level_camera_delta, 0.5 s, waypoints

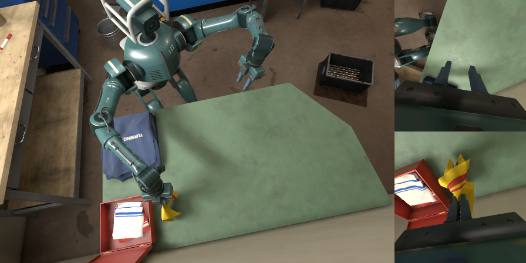R -212 882 50, 4 94 -33, 99 -1 11, 4. L 146 780 557, -24 96 -13, 49 1 -87, 40. Base. Camera 1843, -7 92 38, 100 8 0

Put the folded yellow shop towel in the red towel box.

R486502485498488501502 L500500500 B500500500
